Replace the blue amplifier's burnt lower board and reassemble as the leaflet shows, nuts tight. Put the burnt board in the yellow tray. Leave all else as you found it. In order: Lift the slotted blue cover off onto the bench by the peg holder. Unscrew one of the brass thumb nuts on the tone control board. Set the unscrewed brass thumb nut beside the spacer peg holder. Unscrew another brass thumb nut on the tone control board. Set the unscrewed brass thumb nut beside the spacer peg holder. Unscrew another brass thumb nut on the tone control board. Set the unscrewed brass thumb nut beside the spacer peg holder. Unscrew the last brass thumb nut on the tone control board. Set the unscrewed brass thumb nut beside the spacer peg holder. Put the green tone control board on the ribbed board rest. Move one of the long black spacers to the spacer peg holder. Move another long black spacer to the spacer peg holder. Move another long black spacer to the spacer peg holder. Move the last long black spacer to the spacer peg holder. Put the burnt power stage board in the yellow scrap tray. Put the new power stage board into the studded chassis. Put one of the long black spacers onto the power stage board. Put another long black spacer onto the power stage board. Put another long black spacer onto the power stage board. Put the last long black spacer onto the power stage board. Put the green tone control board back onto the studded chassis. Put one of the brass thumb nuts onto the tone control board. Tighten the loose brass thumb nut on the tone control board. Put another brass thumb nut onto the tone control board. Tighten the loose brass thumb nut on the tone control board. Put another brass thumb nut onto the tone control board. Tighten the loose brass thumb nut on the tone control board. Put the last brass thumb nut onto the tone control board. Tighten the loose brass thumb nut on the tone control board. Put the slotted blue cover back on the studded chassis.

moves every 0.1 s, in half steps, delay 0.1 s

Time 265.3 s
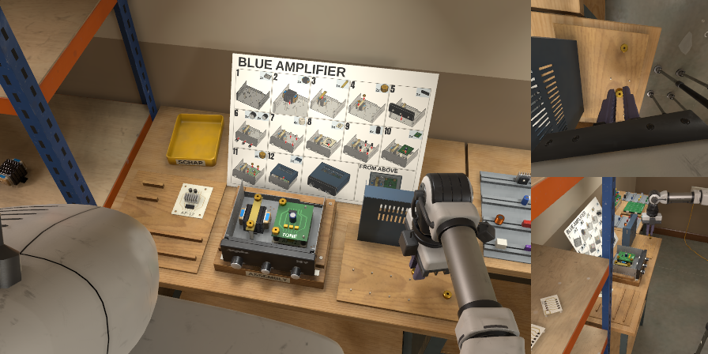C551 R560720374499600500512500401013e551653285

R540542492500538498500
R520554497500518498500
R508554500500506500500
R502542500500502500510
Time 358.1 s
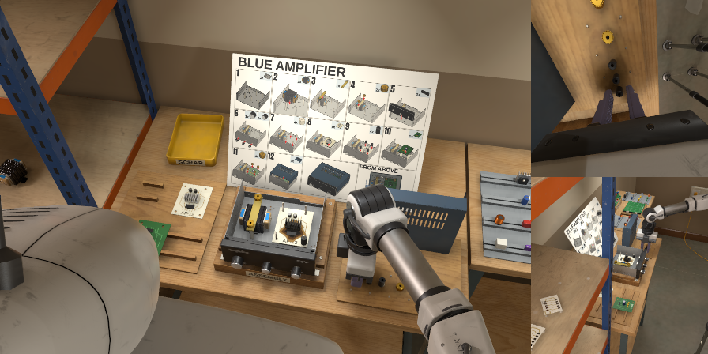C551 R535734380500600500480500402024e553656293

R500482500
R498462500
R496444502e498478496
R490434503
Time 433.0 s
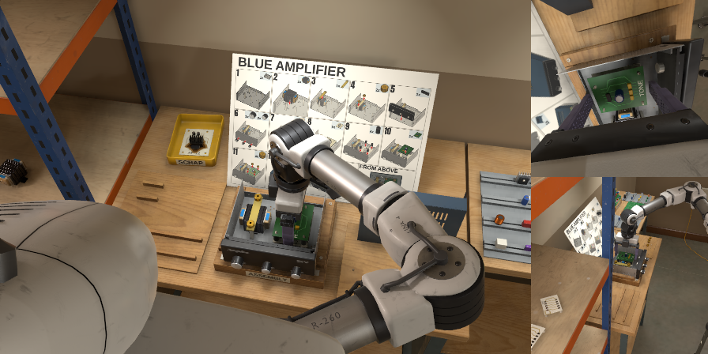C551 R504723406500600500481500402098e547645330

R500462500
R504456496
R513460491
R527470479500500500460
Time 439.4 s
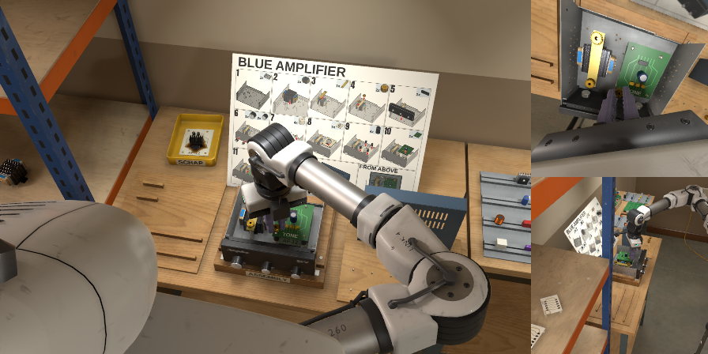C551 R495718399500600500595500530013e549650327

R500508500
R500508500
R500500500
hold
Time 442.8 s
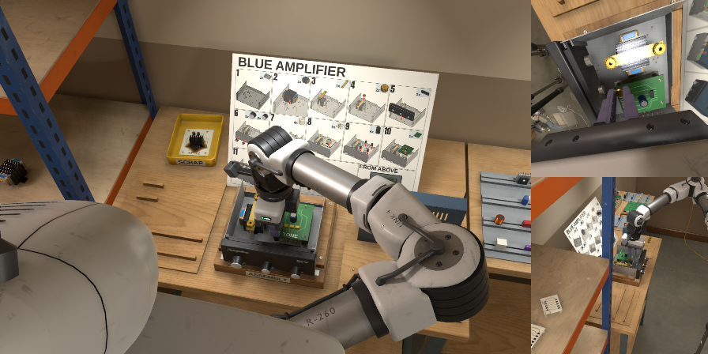C551 R495720399500600500532500595013e545636328

R500500500500464500500
R500500500500408500500
R500500500500384500500
R500500500500382500500
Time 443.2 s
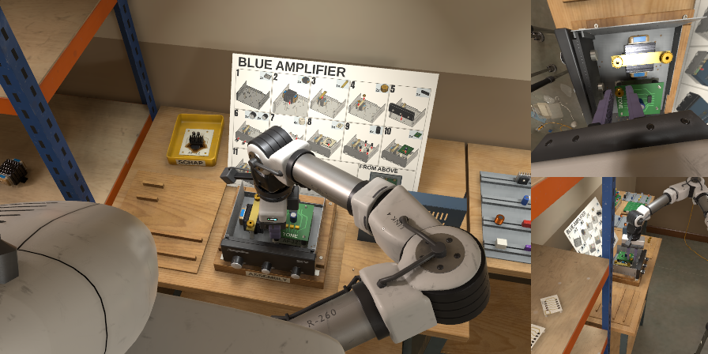C551 R495720399500600500495500600023e546637328

R500500500500382500500
R500500500500380500500
R500500500500380500500
R500500500502380500500
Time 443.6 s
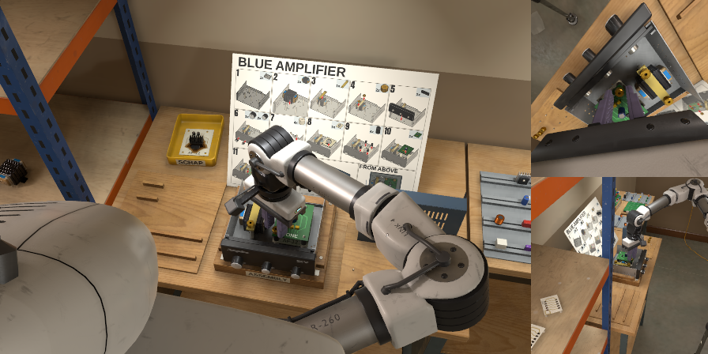C551 R495720399500600500419500558023e547641328

R500500500502380498500
R500500500500382498500e504520502
R500500500500382500500
R500502500500380500500
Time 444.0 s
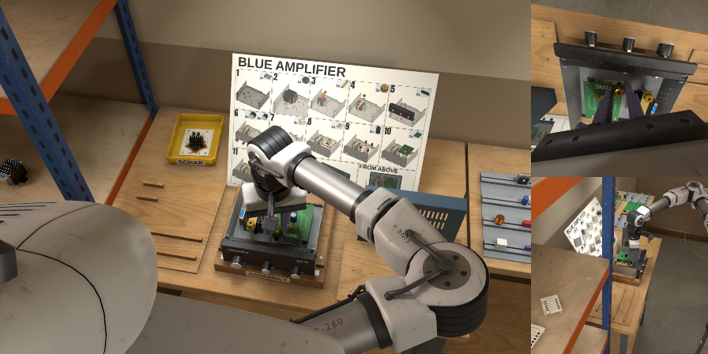C551 R495720399500600500404500473023e548645328

R500500500500380500500
R500500500500380500500
R500500500500382500500
R500500500500382500500
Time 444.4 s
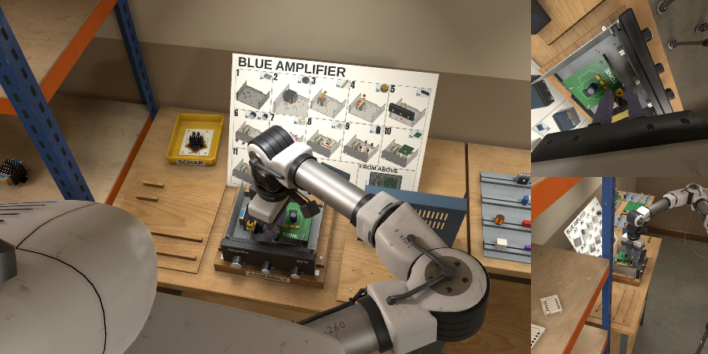C551 R495720399500600500452500412023e549648328

R500500500500380500500
R500500500500380500500
R500500500502382500500
R500500500502382500500
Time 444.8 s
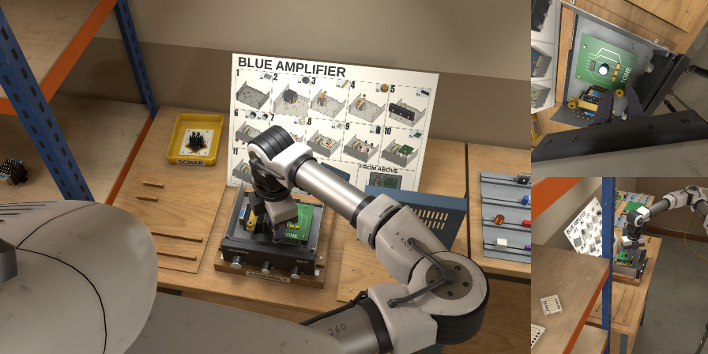C551 R495720399500600500538500408023e549651328

R500500500500380498500
R500500500500380498500e502514500
R500500502500380500500
R500500500500388500484
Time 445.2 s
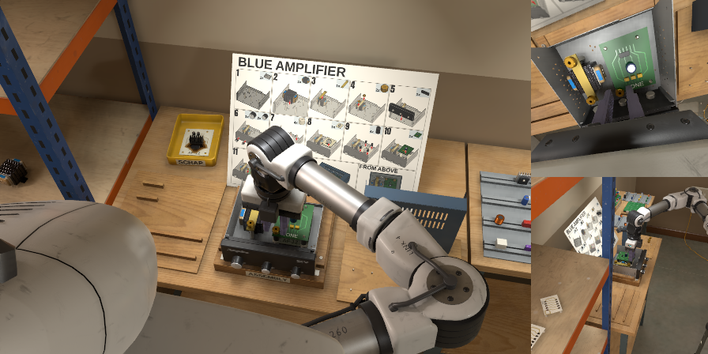C551 R495720399500600500599500483023e549653327

R500500500500424500500
hold
R500500500500536500500
R500500500500590500500
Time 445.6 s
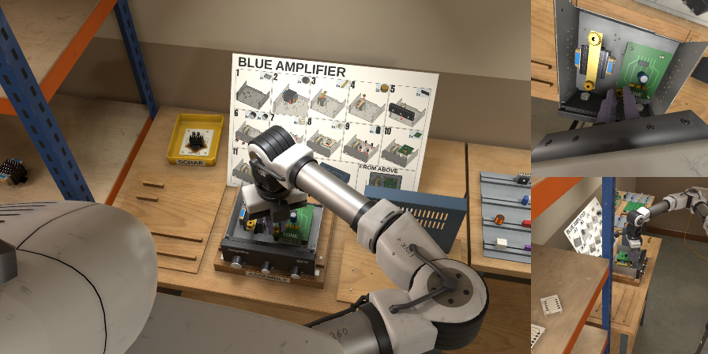C551 R495720399500600500597500524014e549654327

R500500500500614500500
R500500500498620500500
R500500500498620500500
R500500500500618500500e500498500
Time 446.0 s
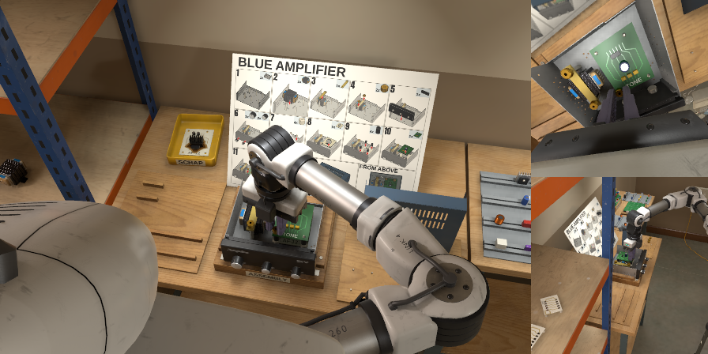C551 R495720399500600499582500443013e549652328

R498500500502618500500
R498500500500620502500
R498500500500620502500
R498500500500620500500
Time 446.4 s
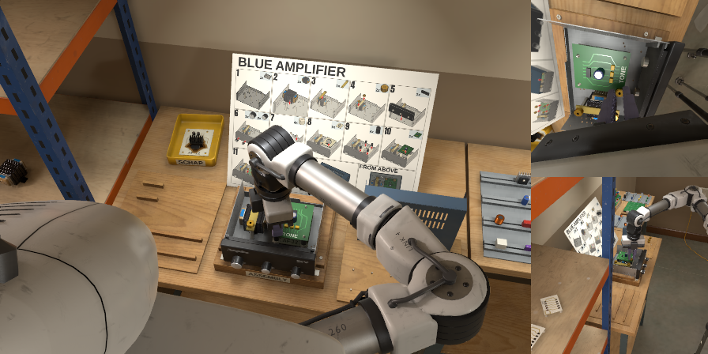C551 R495720399500600500518500402013e549651328

R498500500500620500500
R498500502500618500500
R498500502500618502500
R500500502502620502500
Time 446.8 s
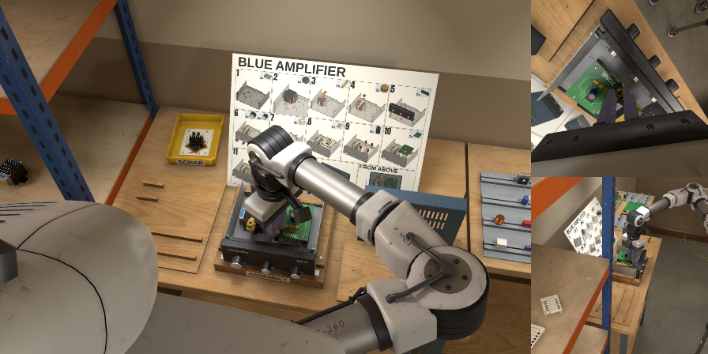C551 R495720399500600499427500432013e548648328

R500500500500620500500e498490500
R500500500500620500500
R500500500500620500500
R500500500500620500500
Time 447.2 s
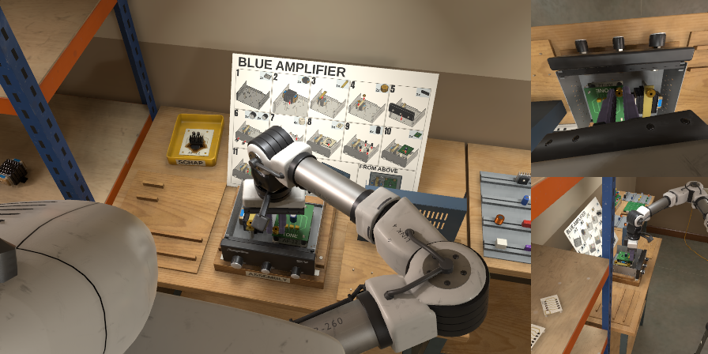C551 R495720399500600500401500516013e548645328

R500500500500618500500
R500500500500618500500
R500500500500620500500e496488502
R500500500500620502500
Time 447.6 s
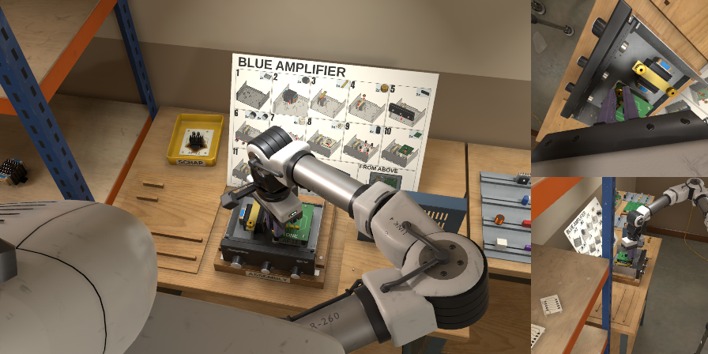C551 R495720399500600500451500587013e547640328

R500500500500620502500
R500502500500612500510
R500502500498576500500
R500500500498538500500
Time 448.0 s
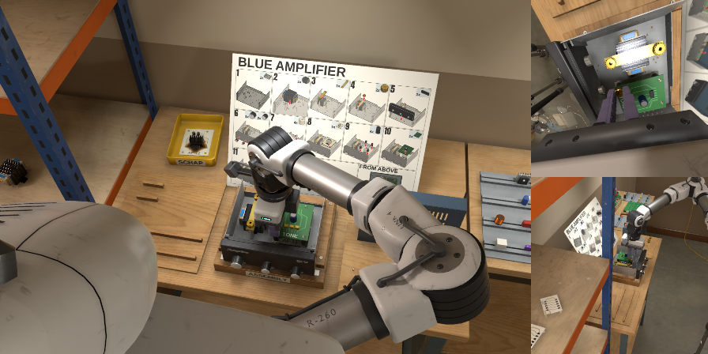C551 R495720399500600500532500595013e546637328

R500500500500514500500
hold
hold
R500500500500500500500
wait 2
R500500500500450500500
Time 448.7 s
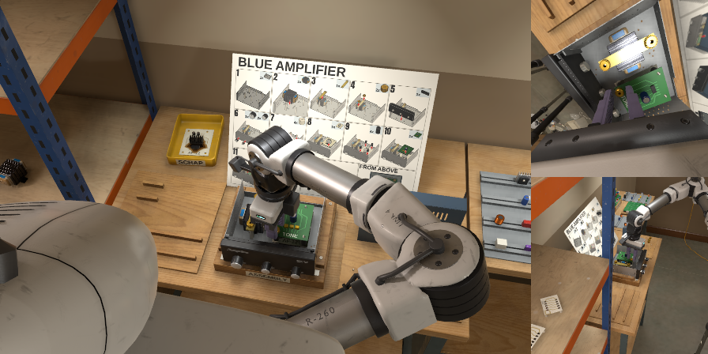C551 R495720399500600500541500591023e545636329

R500500500500400500500
R500500500500382500500
R502500500500380500500
R500500502502380500500
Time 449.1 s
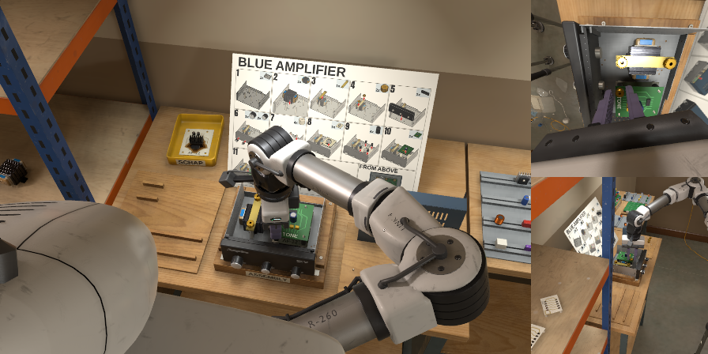C551 R495720399500600500484500599023e546639328

R500500500502382500500
R500500500500382498500e506524500
R500500500500380498500
R500500500500380500500
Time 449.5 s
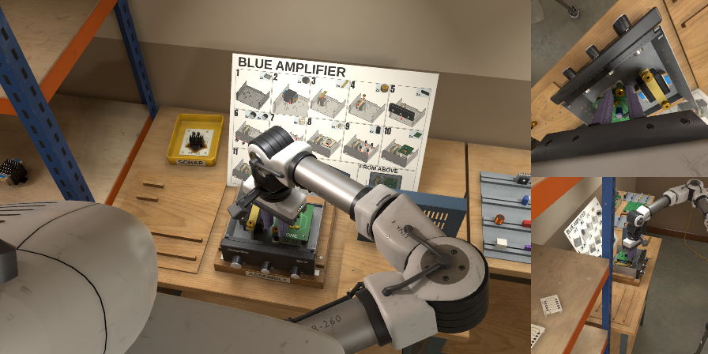C551 R495720399500600500413500549023e548643328

R500500500500380500500
R500500500502382500500
R500500500502382500500
R500500500500380500500
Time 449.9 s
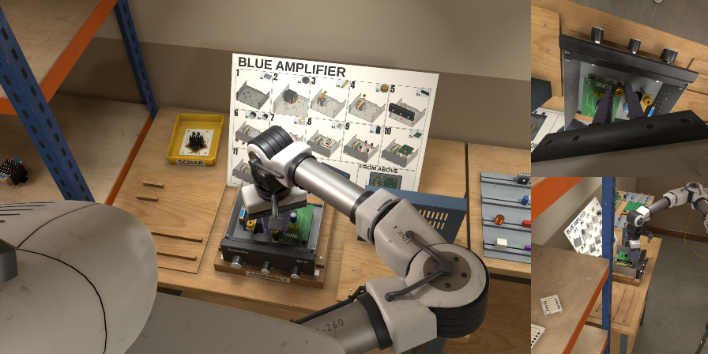C551 R495720399500600500407500462023e548647328

R500500500500380500500
R500500500500380500500
R500500500500382500500
R500500500500382500500
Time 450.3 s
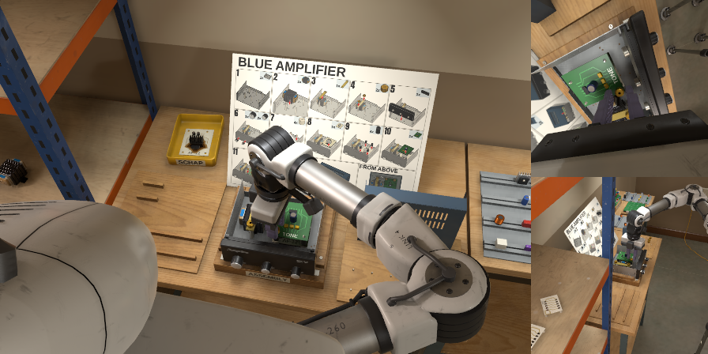C551 R495720399500600500472500404023e549649327

R500500500500380498500
R500500500502380498500
R500500500500380500500
R500500500500382500500
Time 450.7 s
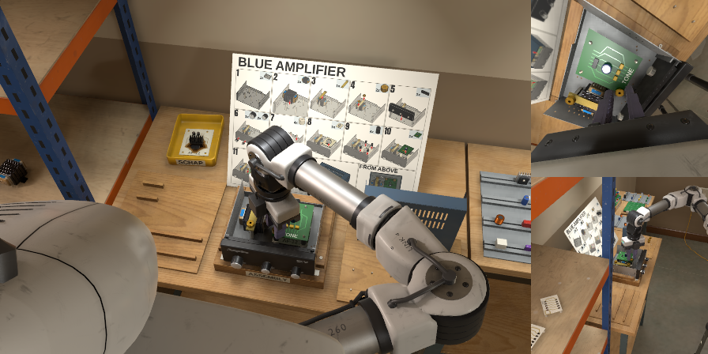C551 R495720399500600500548500412023e549651327

R500500500500382500500e502518500
R500500500500380500500
R500502500500388500484
R500502500500422500500
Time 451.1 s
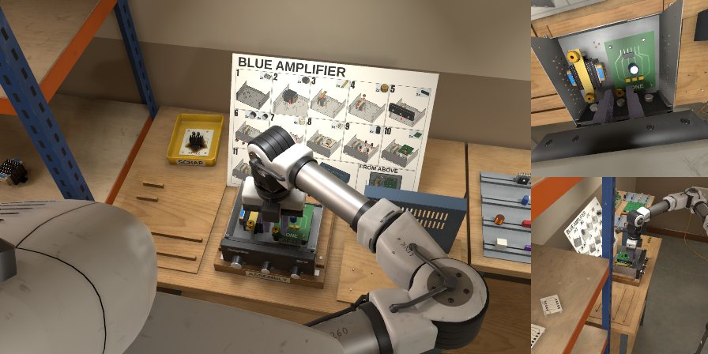C551 R495720399500600500599500483023e549654327

hold
R500500500500536500500
R500500500500592500500
R500500500500616500500
